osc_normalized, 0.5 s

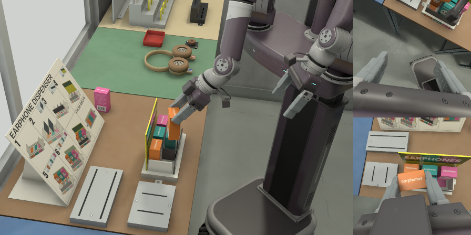R 529 -31 1054, 54 -32 -78, -50 -86 1, 51. L 328 205 1164, 38 -21 -90, -48 -88 0, 94. Base. Camera 1243 855 1958, -49 -60 -63, -80 60 5

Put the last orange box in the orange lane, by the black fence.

[0.095, 0.095, -0.286, 0.004, 0.002, -0.379, -0.03, 0.000, 0.002, 0.000, 0.000, 0.000, 0.000, -1.00, 0.000, 0.000, 0.000]
